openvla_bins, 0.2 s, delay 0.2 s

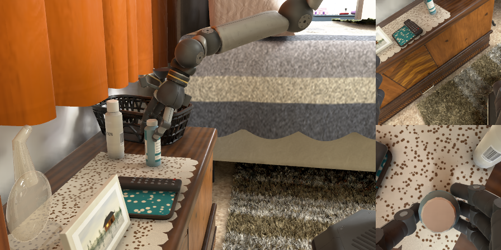R -93 21 979, -42 90 12, -36 -29 89, 33, tips 0 -25 144, 23 23 146, 0 26 146, -23 23 146. L 391 -39 639, -71 39 59, 67 12 73, 126, tips 0 76 145, 23 -74 147, 0 -74 147, -23 -74 147. Camera 414, 0 -95 -31

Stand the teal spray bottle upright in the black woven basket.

128 101 121 128 128 128 33 128 130 128 128 126 128 128 123 127 128 125 127 128 128 128 128 128 128 255 128 128 128 128 128 128 128 128 128 128 128 128
